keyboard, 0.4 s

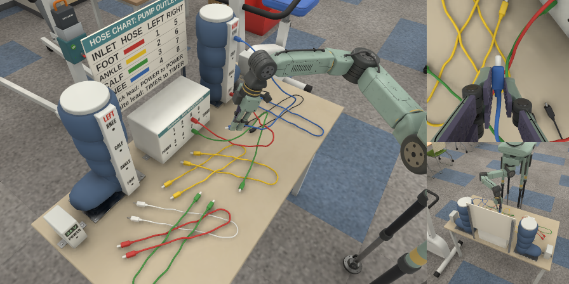R 92 764 746, -26 96 -7, -23 1 97, 13. Base. Camera 913, 1 76 65, 100 -2 0

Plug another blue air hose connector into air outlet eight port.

> a61 f10 w49 e34 x7
